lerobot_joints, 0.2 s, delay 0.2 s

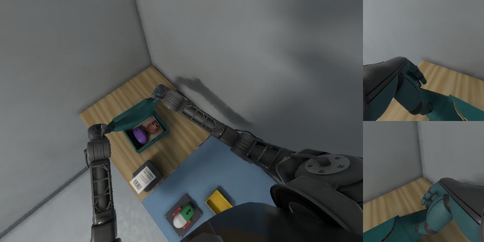R joints 16 13 -26 93 -3 -59 84, 629 -118 181, 34 50 -80, 77 -63 -6, 42, tips 15 18 124, 21 75 126, 4 75 125, -13 76 121. L joints 9 13 -21 100 -10 -63 89, 604 169 180, 42 -43 -80, -65 -75 6, 43, tips 15 -17 124, 21 -75 125, 4 -75 125, -12 -76 122. Torso joints 517. Base. Camera 207 -30 855, 31 -19 -93, -53 -85 0
{"right_j1.pos": 16.2, "right_j2.pos": 12.8, "right_j3.pos": -26.1, "right_j4.pos": 92.8, "right_j5.pos": -2.9, "right_j6.pos": -58.8, "right_j7.pos": 83.6, "right_grip.pos": 44, "right_thumb_x.pos": 15.5, "right_thumb_y.pos": 18.5, "right_thumb_z.pos": 124.3, "right_index_x.pos": 20.9, "right_index_y.pos": 75.5, "right_index_z.pos": 125.6, "right_middle_x.pos": 4.4, "right_middle_y.pos": 75.3, "right_middle_z.pos": 125.5, "right_ring_x.pos": -12.6, "right_ring_y.pos": 76.0, "right_ring_z.pos": 121.4, "left_j1.pos": 9.2, "left_j2.pos": 12.9, "left_j3.pos": -20.9, "left_j4.pos": 99.6, "left_j5.pos": -9.9, "left_j6.pos": -62.9, "left_j7.pos": 89.3, "left_grip.pos": 44, "left_thumb_x.pos": 15.3, "left_thumb_y.pos": -17.5, "left_thumb_z.pos": 124.1, "left_index_x.pos": 20.9, "left_index_y.pos": -75.3, "left_index_z.pos": 125.3, "left_middle_x.pos": 4.2, "left_middle_y.pos": -75.1, "left_middle_z.pos": 124.8, "left_ring_x.pos": -12.5, "left_ring_y.pos": -76.0, "left_ring_z.pos": 121.8, "t1.pos": 517.0, "forward.pos": 0.0, "left.pos": 0.0, "turn_left.pos": 0.0}

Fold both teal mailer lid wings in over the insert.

{"right_j1.pos": 16.2, "right_j2.pos": 12.7, "right_j3.pos": -26.0, "right_j4.pos": 92.7, "right_j5.pos": -2.9, "right_j6.pos": -58.8, "right_j7.pos": 83.6, "right_grip.pos": 33, "right_thumb_x.pos": 14.6, "right_thumb_y.pos": 24.0, "right_thumb_z.pos": 124.2, "right_index_x.pos": 20.9, "right_index_y.pos": 69.0, "right_index_z.pos": 125.7, "right_middle_x.pos": 4.4, "right_middle_y.pos": 70.2, "right_middle_z.pos": 125.5, "right_ring_x.pos": -12.6, "right_ring_y.pos": 69.2, "right_ring_z.pos": 121.4, "left_j1.pos": 9.2, "left_j2.pos": 12.9, "left_j3.pos": -20.9, "left_j4.pos": 99.7, "left_j5.pos": -9.8, "left_j6.pos": -62.8, "left_j7.pos": 89.2, "left_grip.pos": 34, "left_thumb_x.pos": 15.3, "left_thumb_y.pos": -22.5, "left_thumb_z.pos": 124.1, "left_index_x.pos": 20.9, "left_index_y.pos": -69.8, "left_index_z.pos": 125.3, "left_middle_x.pos": 4.2, "left_middle_y.pos": -70.0, "left_middle_z.pos": 125.1, "left_ring_x.pos": -12.5, "left_ring_y.pos": -69.6, "left_ring_z.pos": 121.8, "t1.pos": 516.9, "forward.pos": 0.2, "left.pos": 0.0, "turn_left.pos": 0.0}
